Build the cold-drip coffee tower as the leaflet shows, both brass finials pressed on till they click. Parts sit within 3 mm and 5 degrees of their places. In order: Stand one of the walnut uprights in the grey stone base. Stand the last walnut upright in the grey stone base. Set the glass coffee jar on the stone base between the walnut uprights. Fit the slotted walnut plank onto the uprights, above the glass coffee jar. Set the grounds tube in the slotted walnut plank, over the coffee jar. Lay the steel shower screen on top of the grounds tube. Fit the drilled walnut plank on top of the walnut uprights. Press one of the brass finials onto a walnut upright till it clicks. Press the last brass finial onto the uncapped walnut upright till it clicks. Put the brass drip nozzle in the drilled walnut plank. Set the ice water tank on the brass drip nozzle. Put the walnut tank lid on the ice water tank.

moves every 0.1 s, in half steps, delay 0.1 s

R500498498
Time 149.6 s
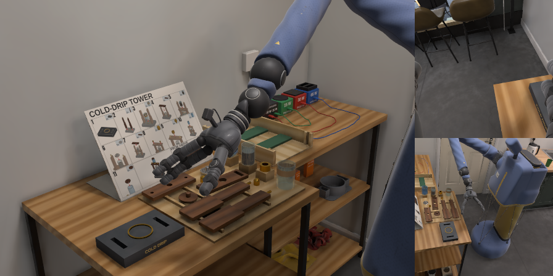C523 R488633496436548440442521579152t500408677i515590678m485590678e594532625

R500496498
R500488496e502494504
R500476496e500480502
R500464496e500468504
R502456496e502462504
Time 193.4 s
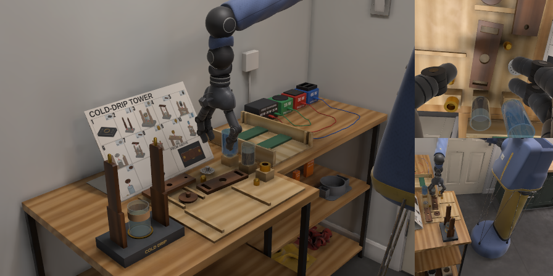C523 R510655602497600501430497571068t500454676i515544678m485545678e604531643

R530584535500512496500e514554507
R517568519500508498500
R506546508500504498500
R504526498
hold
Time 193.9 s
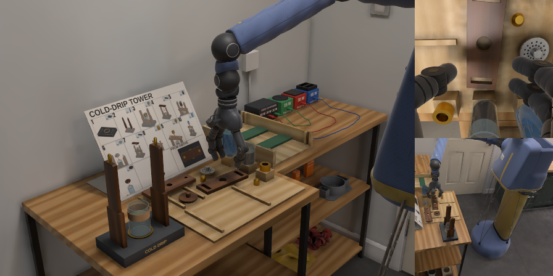C523 R516675611501600500437501578068t500454676i515544678m485544678e608543645

hold
hold
R500498498
R500508498
R500524496502500502500
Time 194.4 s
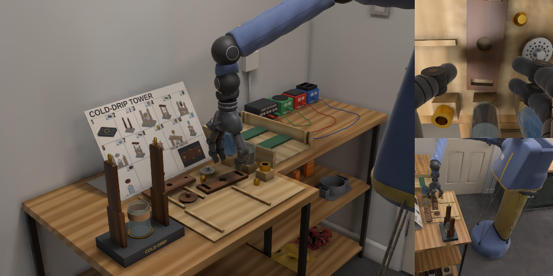C523 R517676611501600500437501578068t500454676i515544678m485545678e608543645

R500538496
R500544498e490526495
R502542498
R500532496
R502518496
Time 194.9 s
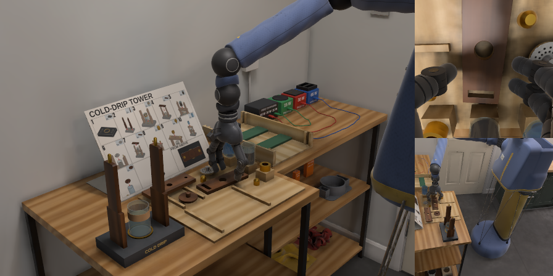C523 R516686611500600500437500578068t500454676i515544678m485545678e606549644

hold
hold
hold
R500498498
Rt500505500i500495500m500495500
hold
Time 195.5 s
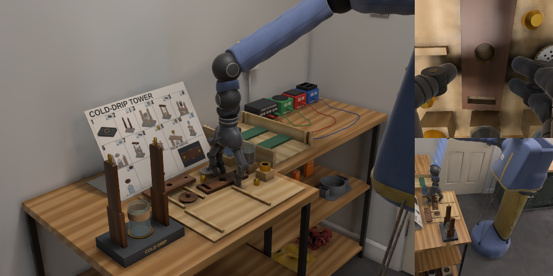C523 R517689611500600501437499578068t500454676i515544678m485544678e606551644

Ri500495500m500495500
Rt500504500i500495500m500495500
Rt500504500i500495500m500495500
Rt500504500i500495500m500495500
Ri500497500m500497500
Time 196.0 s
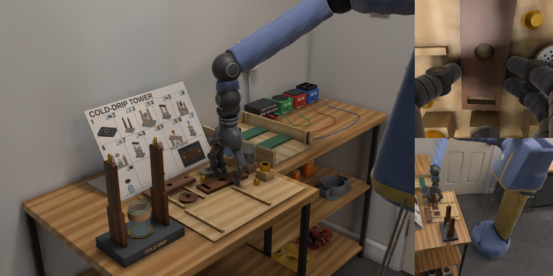C523 R516689611500600501437499578055t500460676i515538678m485538678e606551644

Rt500514497i500490498m500491498
Rt500523494i500483496m500484496
Rt500526492i500481495m500481495
R500488498t500526492i500479495m500479495
R500472498500498500500
R498456494500490500500t500522494
R494444492500480500500t500523493i500482496m500482496
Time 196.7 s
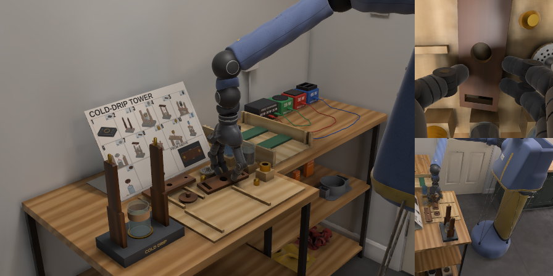C523 R517686611500600500436500577039t500469675i515531677m485531677e606549644

R485436489500470500500m500483496e488452497
R479436481500464500500t500525492i500484496m500484496
R473438477500464500500t500525491
R473448475500464500500
R471448477500462500500
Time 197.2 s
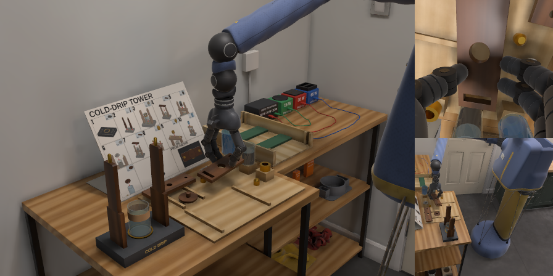C523 R513672608499600500418499558039t500468676i515529677m485529677e604538643

R471452473500462498500
R468456472500464500500e467464482
R468460472500464500500
R468460472500462500500
R469460474500462500500
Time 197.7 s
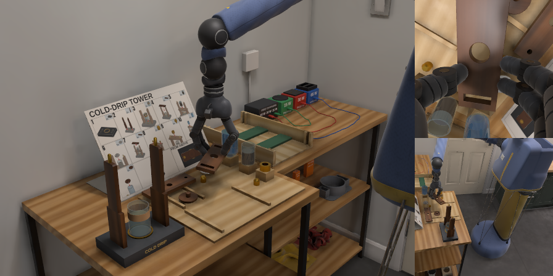C523 R505660601499600500404499527039t500468676i515529677m485529677e596529639

R468464472500464500500
R468466472500464500500
R468468472500464500500
R468468472500464500500e467472476
R469470474502464500500
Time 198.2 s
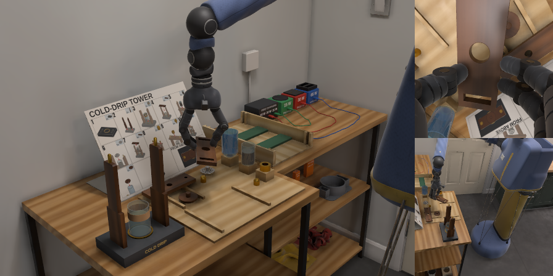C523 R496651594499600500400499492039t500468676i515529677m485529677e588522634

R468470472502464500500
R470470469500462500500
R468470470500462500500
R468472472500464500500
R468472472500464500500e468478472
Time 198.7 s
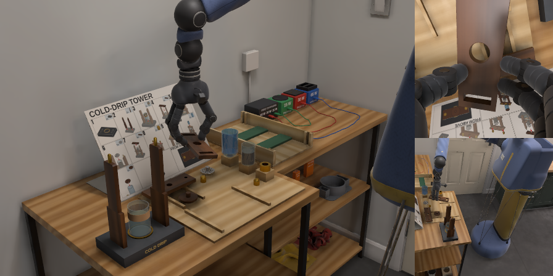C523 R488644587500600500409500459039t500468676i515529677m485529677e580514627

R468472472500464500500e468476470
R468474470500464500500e470476469
R468474470500462500500
R470474469500462500500t500526490m500485496
R468474470500464502500
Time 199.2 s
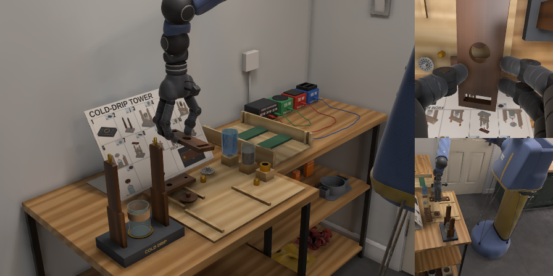C523 R479638580500600500428500430039t500468676i515529677m485529677e572507618

R468474470500464502500
R468476470500464500500
R470476467500464500500
R468476468500462500500e468478460
R466474468502462500500
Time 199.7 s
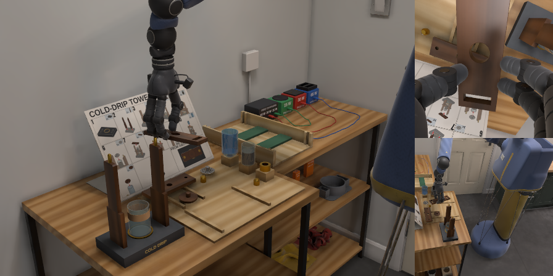C523 R471632573499600500456500410039t500468676i515529677m485529677e565502610

R466476466502464500500
R468476466500464500500
R468476466500464500500
R466476466500462502500
R466478462500462502500
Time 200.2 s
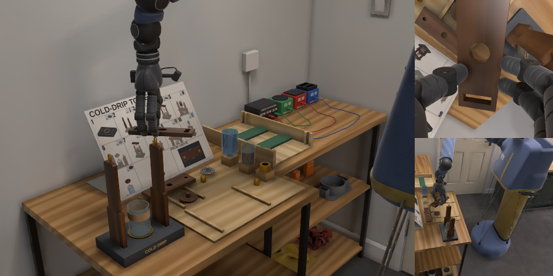C523 R462626564500600500489500401039t500468676i515529677m485529677e557495599

R466476462500462500500
R466476460500464500500e467484446
R466478460500464500500
R464478458500464500500
R464478456500464502500
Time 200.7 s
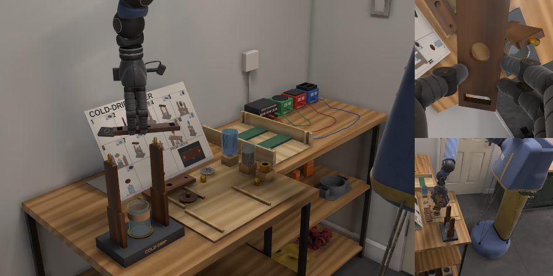C523 R453620555500600500524500403039t500468676i515529677m485529677e551490587

R466478454502462502500
R467478452502464500500
R474482459500472500500
R487490479
hold
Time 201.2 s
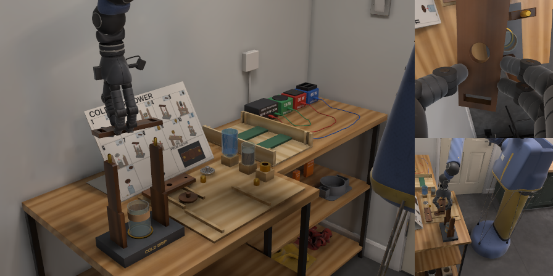C523 R444616543500600500553500415039t500468676i515529677m485529677e544487573

R504498500500500500500
hold
Rt500527489i500485496m500486497
hold
hold
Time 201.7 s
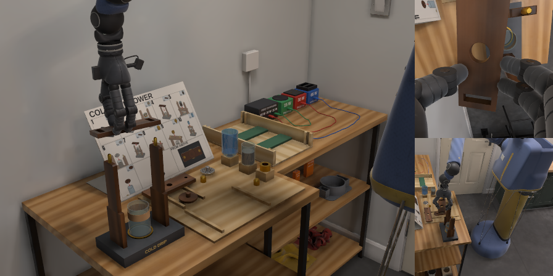C523 R444615543500600500555500416039t500468676i515530677m485530677e544486573

hold
R504498498
hold
hold
hold
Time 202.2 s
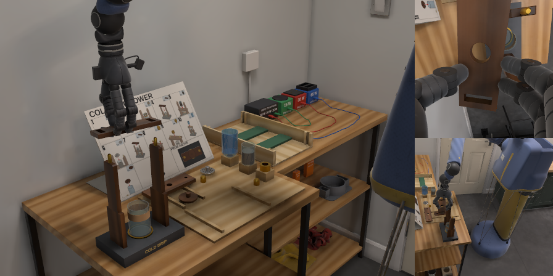C523 R444615543500600500555500416039t500469676i515530678m485530678e544486573

R491494472500484500500
R483490451500472500500e478514469
R491494448500474500500e481516477
R502500464500482500500e489510487
R507502482e494506492
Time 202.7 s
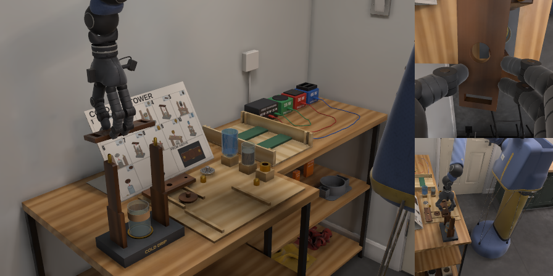C523 R442615535500600499567500426039t500469676i515530678m485530678e542487569

Re496506496
hold
hold
R513498485504498504500
R527498471511498509500
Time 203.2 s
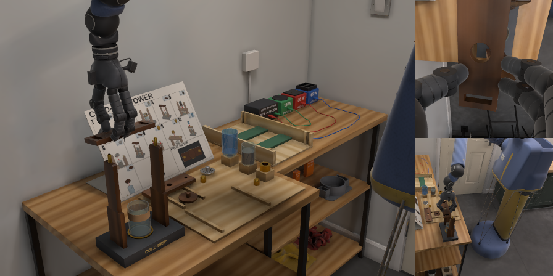C523 R443615533499600500569500428039t500469676i515530678m485530678e541487568

R536500462515500511500
R540502460515500511500
R530508468511498509500
R519512479506498506500
R509510489
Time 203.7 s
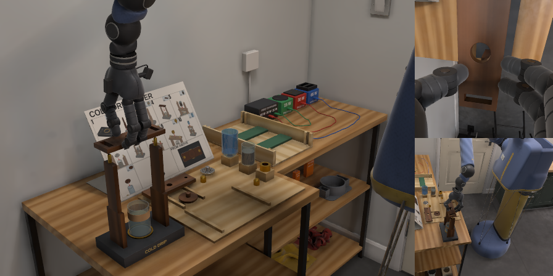C523 R451617525490599511569515430039t500469676i515530678m485530678e544482568

hold
hold
hold
R502500498
R500504498
R500508498
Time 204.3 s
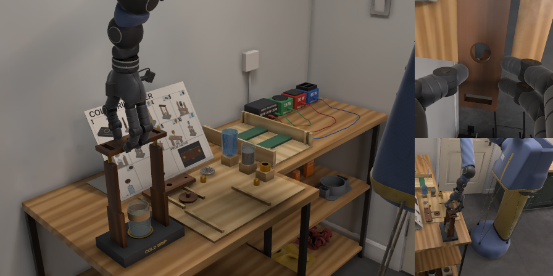C523 R451618524490599511569515430039t500469676i515530678m485530678e543483567

R500510498
R502516498
R502522498
R502526498
R502530500
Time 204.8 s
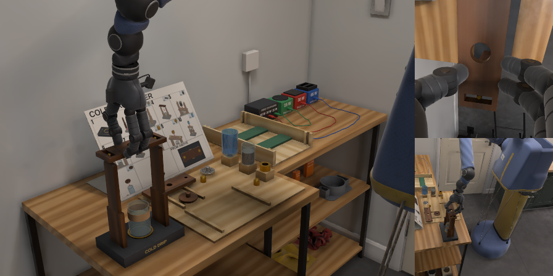C523 R451623524490599511569515430039t500469676i515530678m485530678e542486568

R504540500e487544511
R504552500e483564519
R502566500e481570515
R500572500
R502576498
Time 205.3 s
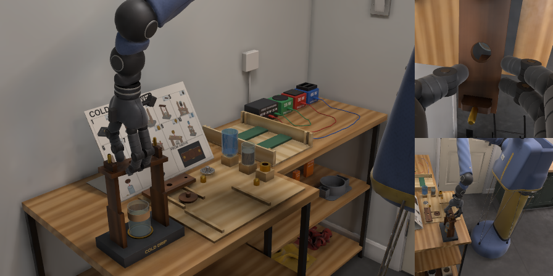C523 R451635525490599511569515430039t500469675i515530678m485530678e539497570

R504572498e484570509
R504566498e487582517
R502558500e491568512
R502544500e492546502
R502526498
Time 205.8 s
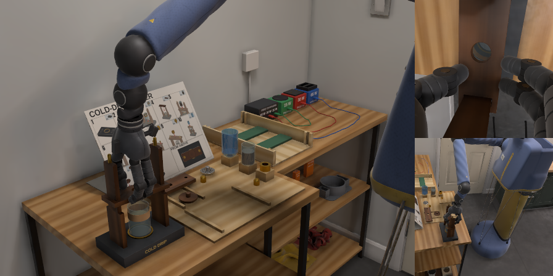C523 R451655525490599511569515429039t500469675i515531678m485531678e535514573

R502510498
hold
hold
R502500500500500500500
hold
hold
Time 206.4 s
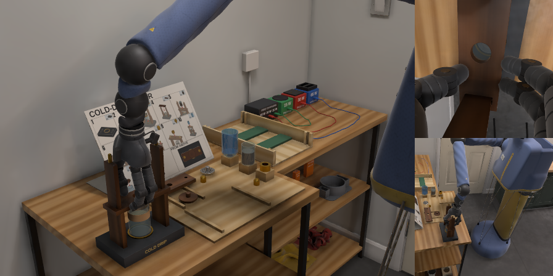C523 R452658525490599511569515430040t500469675i515531678m485531678e534517572

Rt500516494i500490498m500490497
R500498498t500503499i500498500m500498500
Rt500499500i500501500m500501500
Rt500497500i500502500m500503500
Rt500496500i500504500m500504500
Rt500493501i500506500m500507500
Rt500485501i500511500m500511500
R502494498t500484501
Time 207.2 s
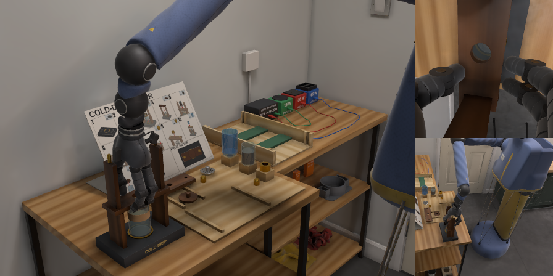C523 R451658525490599511569515430051t500463676i515537678m485537678e534517572

R502482498t500490500i500507500
R502468498t500499500
R502454500500502500500
R504444502500504500500
R511426509498508500500
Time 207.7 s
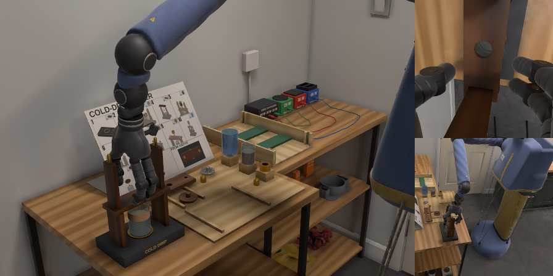C523 R452651525490599511569515429070t500452676i515545678m485544678e536513573

R517412519498510500500t500501500e527446527
R528410533498510498500e536442536
R538412546498512498500e545444548
R549426558496512498500e553454563
R555438565496512498500
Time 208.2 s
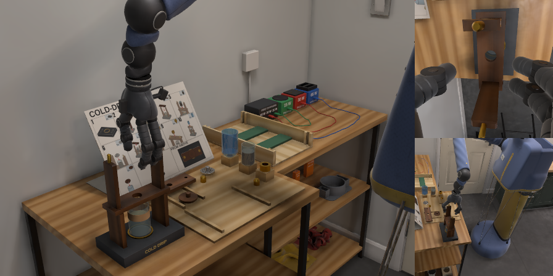C523 R458629533490599510562514422069t500453676i515545678m485544678e544499582

R558454573496514498500
R562464579498516498500
R564474579498514498500e566484569
R564482579496514496500e566488567
R566490579496514496500e566498567
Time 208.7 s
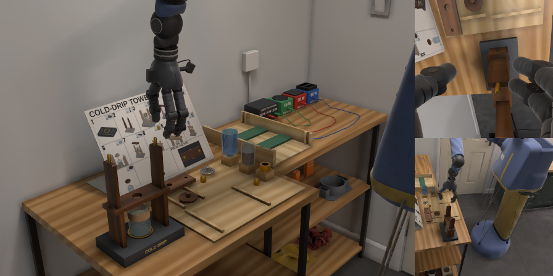C523 R474619554492599508551511415069t500453676i515545678m485544678e562491602

R564496579498516498500e567502565
R566504581498516498500e569508563
R566506581498516496500e569510561
R566510581498514496500e569514559
R562514579498514498500e569516555
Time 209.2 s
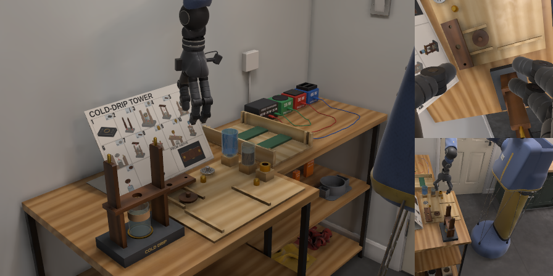C523 R492620576495600506539507408069t500453676i515545678m485544678e581490620

R564522579498516498500e571518552
R564524577498516498500
R562526575498514498500
R562532575498514496500
R562538575498514496500e562530539
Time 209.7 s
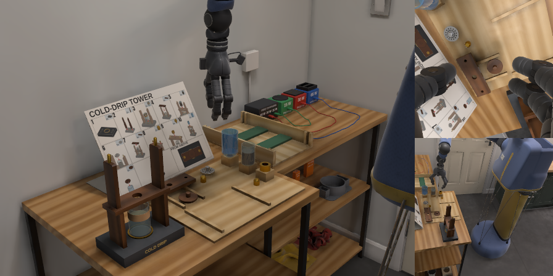C523 R509626598496600504526504404069t500453676i515545678m485544678e601495634

R560540573498514498500e560530535
R558544571500514498500e560536535
R558550569500514498500e556538531
R555560565500514498500e547544528
R549564558500512498500e543546526
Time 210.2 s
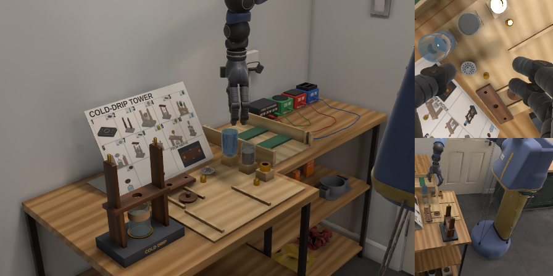C523 R524639618499600502513502401069t500453676i515545678m485544678e617503643

R541572548500510498500e529550521
R532576538500510498500e515550515
R517562521500508500500
R508544508
R504522498
